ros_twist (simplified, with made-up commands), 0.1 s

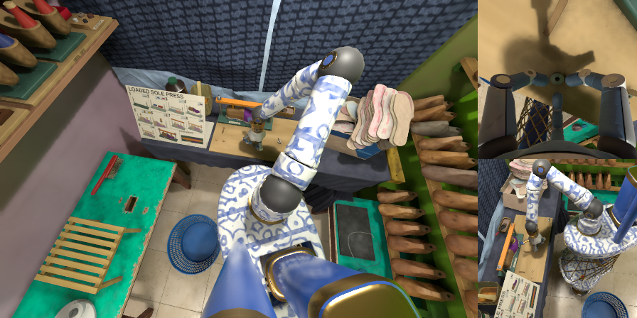R 403 -67 780, -1 0 -100, -36 -93 0, 29, tips 0 -23 133, 20 11 133, -19 11 132. Base. Head -15 66. Camera -2 136 1571, 39 -11 -91, -26 -97 0

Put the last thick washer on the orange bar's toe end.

twist: {linear: {x: 0.001, y: 0.001, z: -0.054}, angular: {x: 0.00, y: 0.00, z: 0.00}}
gripper: {position: 0.029}
thumb: {thumb_x: 0.000, thumb_y: 0.000, thumb_z: 0.000}
index: {index_x: 0.000, index_y: 0.000, index_z: 0.000}
middle: {middle_x: 0.000, middle_y: 0.000, middle_z: 0.000}
cmd_vel: {linear: {x: 0.000, y: 0.000}, angular: {z: 0.00}}
head: {pan: 0.00, tilt: 0.00}
